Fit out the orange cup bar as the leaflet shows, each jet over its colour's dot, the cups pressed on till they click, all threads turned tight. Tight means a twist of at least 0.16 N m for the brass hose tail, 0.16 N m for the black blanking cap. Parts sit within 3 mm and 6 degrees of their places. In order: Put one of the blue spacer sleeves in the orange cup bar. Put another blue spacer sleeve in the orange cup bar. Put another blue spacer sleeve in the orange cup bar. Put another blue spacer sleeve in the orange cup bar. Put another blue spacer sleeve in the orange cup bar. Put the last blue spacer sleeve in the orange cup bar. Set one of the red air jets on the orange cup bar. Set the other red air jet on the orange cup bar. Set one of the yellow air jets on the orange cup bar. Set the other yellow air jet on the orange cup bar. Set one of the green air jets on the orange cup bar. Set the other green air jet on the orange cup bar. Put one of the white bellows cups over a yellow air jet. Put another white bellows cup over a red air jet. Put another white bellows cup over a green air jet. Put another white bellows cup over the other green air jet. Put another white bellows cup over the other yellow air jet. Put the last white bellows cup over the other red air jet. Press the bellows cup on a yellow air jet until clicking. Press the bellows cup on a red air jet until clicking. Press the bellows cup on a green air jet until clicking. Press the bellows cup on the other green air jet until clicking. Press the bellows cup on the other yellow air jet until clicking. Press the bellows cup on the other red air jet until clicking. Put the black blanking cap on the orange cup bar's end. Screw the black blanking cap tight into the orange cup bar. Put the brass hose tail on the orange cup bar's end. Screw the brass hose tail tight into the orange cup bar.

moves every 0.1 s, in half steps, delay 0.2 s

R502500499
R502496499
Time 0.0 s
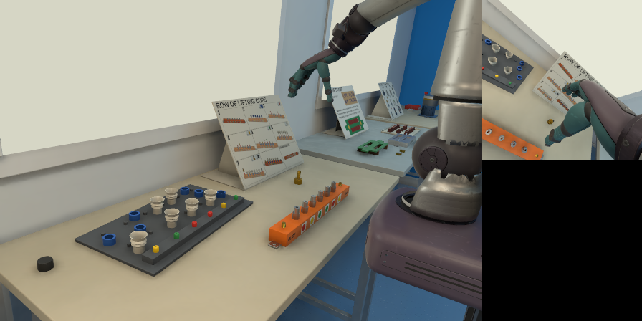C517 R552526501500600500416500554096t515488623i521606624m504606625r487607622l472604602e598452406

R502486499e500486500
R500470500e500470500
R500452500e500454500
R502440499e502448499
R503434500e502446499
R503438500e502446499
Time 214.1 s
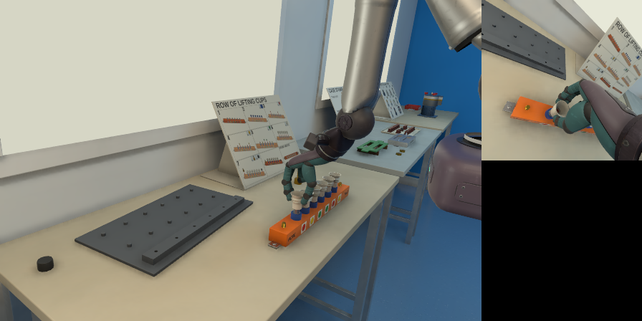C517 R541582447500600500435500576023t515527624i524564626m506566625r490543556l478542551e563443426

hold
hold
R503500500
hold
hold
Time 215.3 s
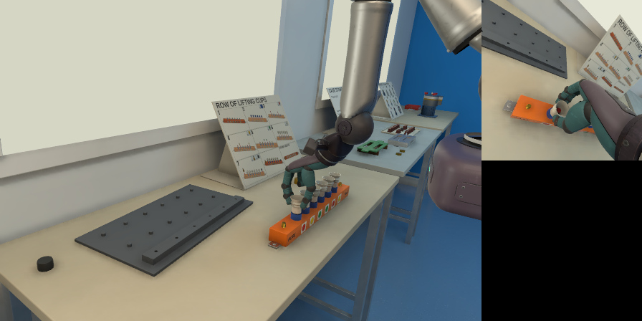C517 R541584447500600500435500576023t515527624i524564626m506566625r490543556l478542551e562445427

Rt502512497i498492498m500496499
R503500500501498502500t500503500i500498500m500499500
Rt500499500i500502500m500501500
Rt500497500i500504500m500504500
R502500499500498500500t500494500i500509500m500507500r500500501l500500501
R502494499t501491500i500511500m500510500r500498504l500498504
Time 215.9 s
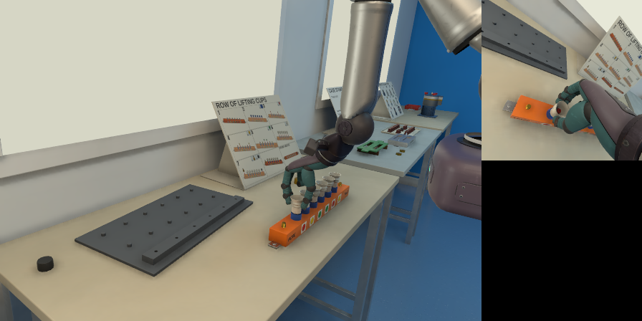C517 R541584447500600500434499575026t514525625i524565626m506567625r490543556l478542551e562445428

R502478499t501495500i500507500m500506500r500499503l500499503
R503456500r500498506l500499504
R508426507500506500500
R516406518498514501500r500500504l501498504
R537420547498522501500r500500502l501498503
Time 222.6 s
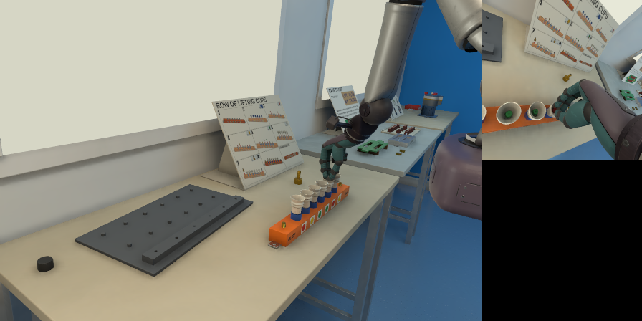C517 R570579486500600500461500592002t515539623i523556625m506555625r490540565l479539559e587441446

R496476495500498500500t500495502
R489470481501494502500m499500500
R474478457501488502500t500501500m500499500
R463496443501484502500t500503499m500499500
R464516447500486500500
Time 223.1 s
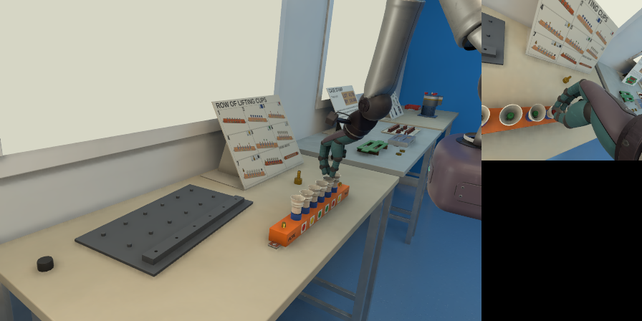C517 R569576485500600500460500591009t515534626i524557625m506558626r490540566l479539559e588439444

R475524462500490500500
R487524479
R499518491
R503514498
R504518499
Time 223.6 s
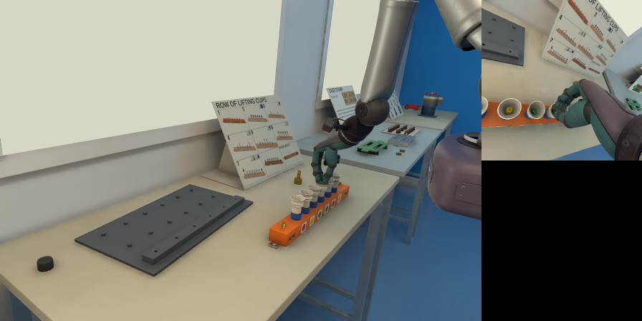C517 R563578476500600500452500588005t515536625i524557625m506556625r490540566l479539559e583440442

R504520499m500501500
R504522499
hold
Rm500502501
Rt501501500
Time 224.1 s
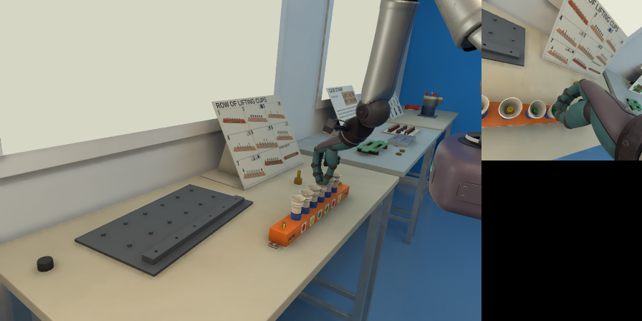C517 R563579476499600500452499588005t515536624i524556625m506556625r490540566l479539559e583441443

hold
Ri500501501
hold
R503510500m500503501
R502498499t501502500
R499484496500498497500i501502501
R496472491502494499500
R482474471502486499500m500499500
R468486449500480500500t500499500i500499499
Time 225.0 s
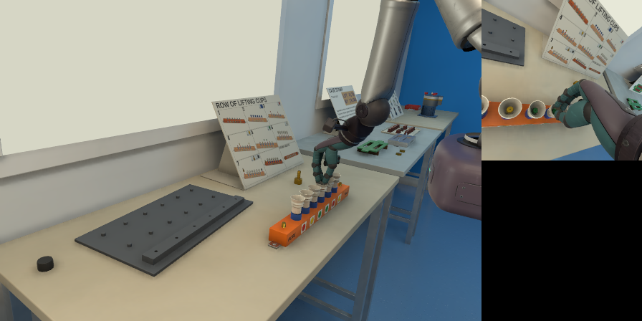C517 R563578476499600500452500588005t515538624i524557626m506558626r490540566l479539560e583440442

R463508443500478500500
R469520454500484500500m500499500
R483524473500490500500
R493520488e490518520
R500516497e498516521
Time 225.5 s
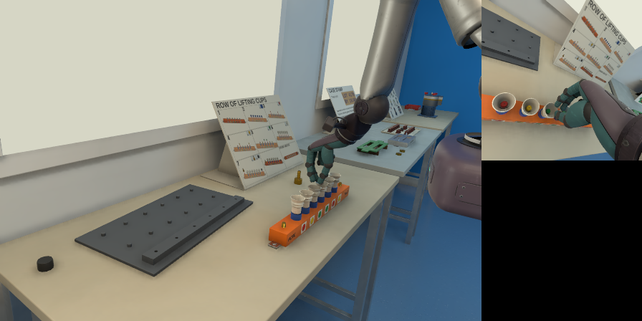C517 R557577468500600500442500582005t515537624i524557625m506557626r490540566l479539560e581438438

R504516499e497516520
R504520499
R504522499
R504524499i499501500
Rt499500500m500502501
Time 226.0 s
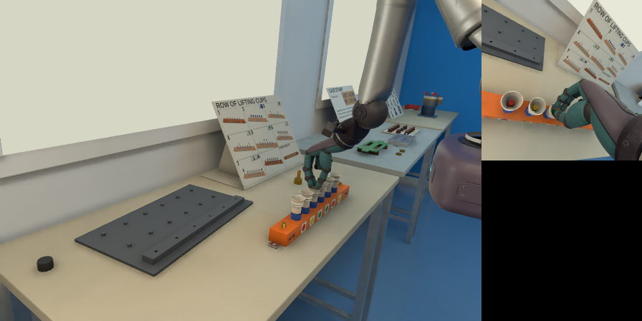C517 R556579467500600500440499580004t515537624i524556625m506556625r490540566l479539560e580440440

hold
R504522499i500501501
Ri500502501
Rt500505499i500499500m500498500r500500499l500500499
R504516499t501511497i500497499m500496499r500500497l500500497
R502504499t501513496i499496498m500495498l501500497
R500490497t501511496r500500497
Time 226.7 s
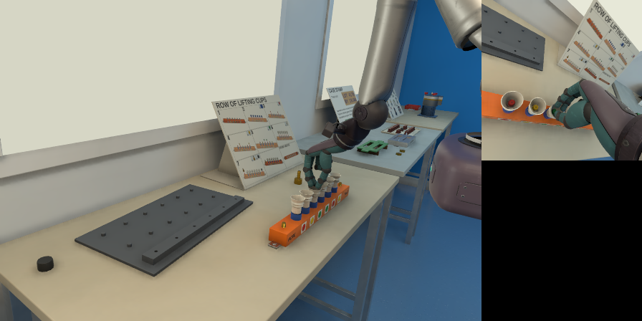C517 R556579467499600500440499580004t515537624i523556625m506555625r490540565l479539559e580440441

R500474493499498498500t499493502i501502501m500504501r500500502l500500502
R491468481500496500500r500500502
R489476478i501502501
Rt500497501r500500502l500500501
R495498494500498500500
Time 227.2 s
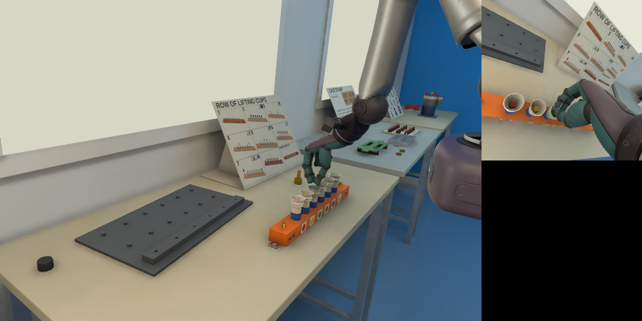C517 R555576465500600500439500579003t515538624i524557625m506556625r490540565l479539559e581437438

hold
hold
R500500497
R491502484500498500500
R482506471500494500500
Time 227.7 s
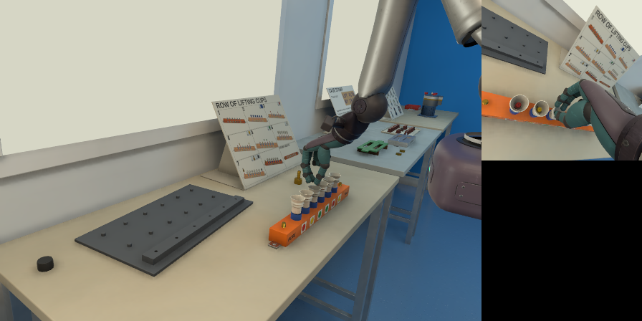C517 R554575464500600500438500579005t515537624i524557625m506557625r490540566l479539559e581436436

R476514460500492500500
R476522460
R484522472500496500500
R494518485
R499514496
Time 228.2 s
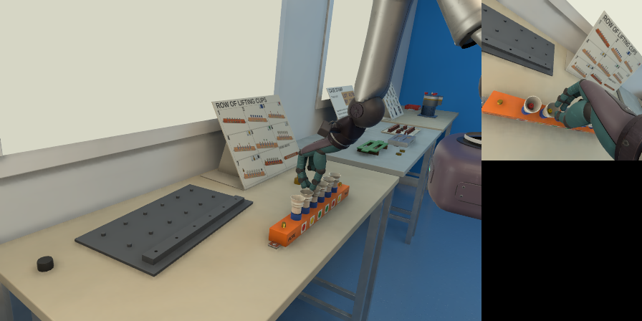C517 R549578458500600500436500577005t515537624i524557625m506557625r490540566l479539559e576438434

R503516498
R504518499m500500501
R504522499
R504522499500500500500t501502500i500501501
hold
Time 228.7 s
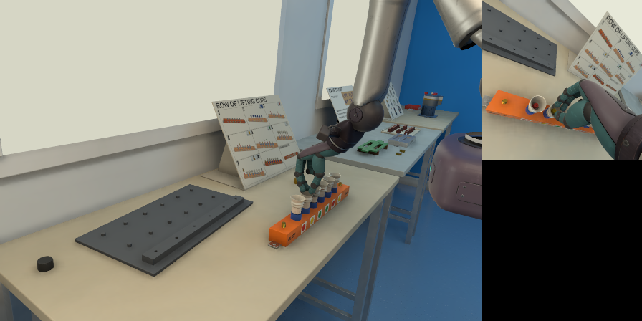C517 R549579457500600500435500576005t514536624i524556625m506556624r490540566l479539559e574440435

Rm501502502
Rt502502500
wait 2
R502510499m500503502
R499496498t502503499i500502501
R498482497m500503502
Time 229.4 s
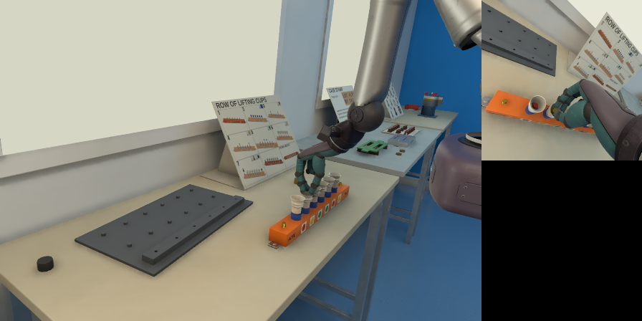C517 R549579457499600500435499576005t515536625i524556625m507556625r490540566l479539559e574440435

R493472488
R481474467t499499500i500500499m500500499
R468488446i500499499m500499499
R463508443
R470522455m500499500
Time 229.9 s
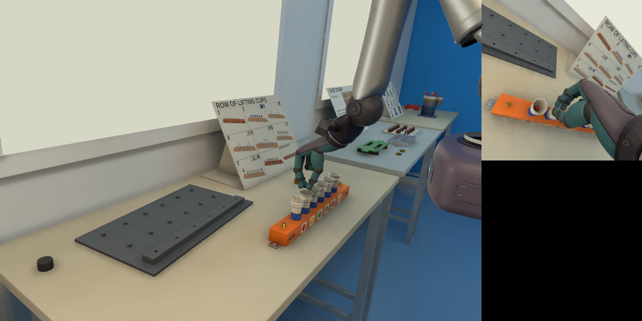C517 R547575454500600500435500576004t516538624i524557626m506558626r490540566l479539559e575437431

R484524475t500499500
R495520489
R502514496
R506516498
R506520498m500501500
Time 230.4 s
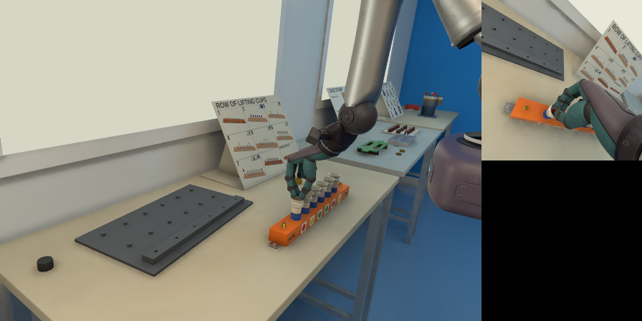C517 R542578447500600500435500576005t515537624i524557625m506556625r490540566l479539559e567439426

R506522498
R507522500t500501501
Rt500503500i500499500m500499500r500500499
Rt501510497i499496499m500496499r500500497l500501498
Rt501514494i498492497m499493497l501500497
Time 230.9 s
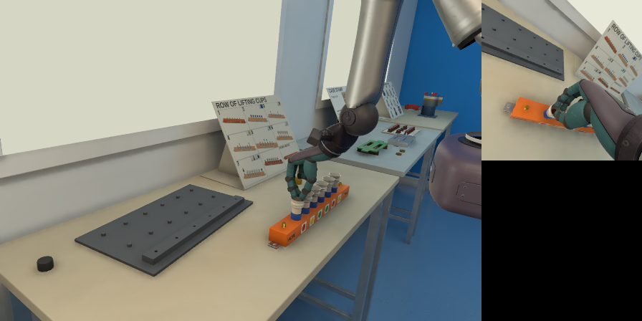C517 R542579446499600500435499576004t515537624i524557625m506556625r490540566l479539559e567440427

Rt501511496i499494498m500496498r500500497l501501497
Rt499493502i500503501m500504502r500500502l500500502
R511510495r500500502l500500502
R508498494i501506503
R506486495m500505502r500500501l500500501
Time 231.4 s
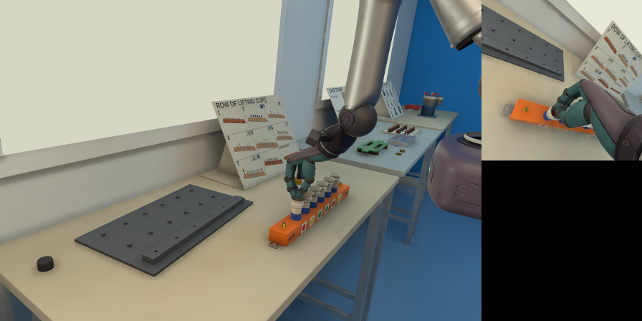C517 R541579447498600501435498576000t515541623i523553624m506552623r491540564l479539558e566441427

R503476498t500499501i501504502
R502456499
R503436500i500499499m500499500
R503424500i500498499
R503420500
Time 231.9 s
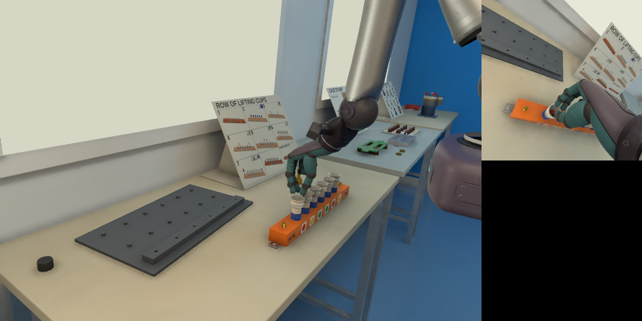C517 R542575446500600500435500576007t515537625i524559626m506558626r491540566l479539559e569437424

R503428498
R502444499
R502464499
hold
hold
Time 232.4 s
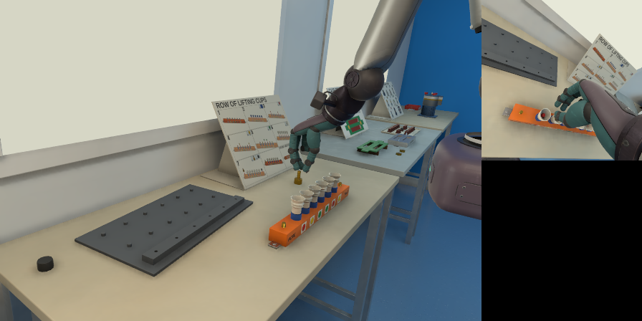C517 R542560446500600500435500576005t515537625i524557625m506557625r491540566l479539559e583426411

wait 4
R504500502
R505500504
hold
hold
hold
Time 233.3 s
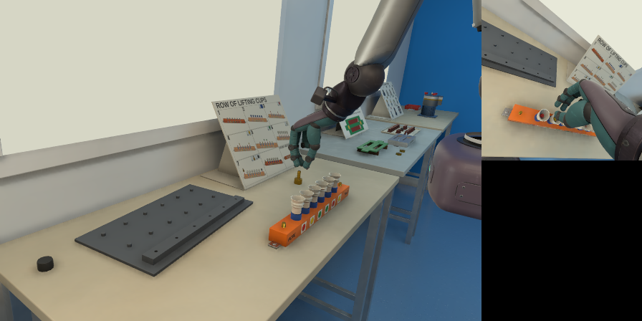C517 R542559447500600500435500576005t515537625i524557625m506557625r491540566l479539559e585424410

hold
B502504500
B508514500
B516527500
B520534500
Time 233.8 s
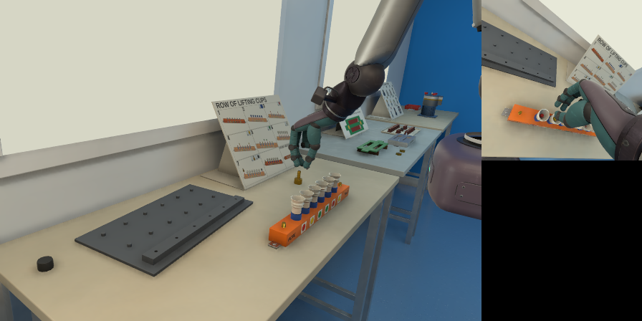C517 R541559446500600500435500576005t515537625i524557625m506557625r491540566l479539559e585424410

B518532500
B511520500
hold
hold
R508498504
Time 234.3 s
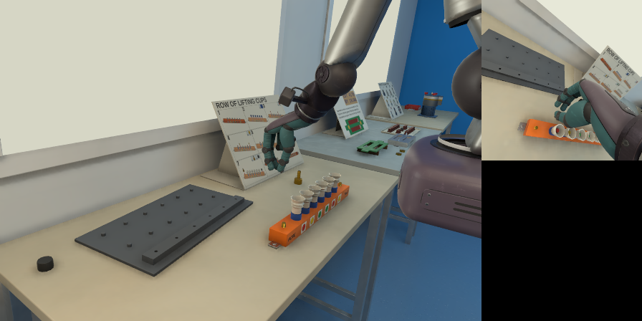C517 R525559438500600500435500576005t515537625i524557625m506557625r491540566l479539559e570424402

hold
hold
hold
hold
hold
